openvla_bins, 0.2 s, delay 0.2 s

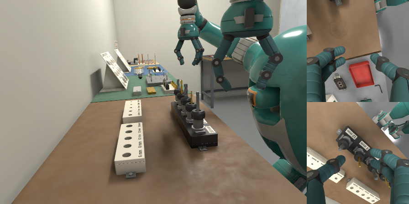R 147 -169 881, 7 96 27, 76 12 -64, 46, tips 0 -32 145, 12 31 146, -12 31 146. L 181 -41 426, 7 96 27, 97 0 -26, 47, tips 0 32 145, 12 -31 147, -12 -31 147. Base. Camera 1175, -7 -96 -27

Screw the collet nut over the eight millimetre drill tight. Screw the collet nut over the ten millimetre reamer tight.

128 128 128 128 128 128 94 128 128 128 128 128 128 128 128 128 128 128 128 128 128 128 95 128 128 128 128 128 128 128 128 128 128 128 128
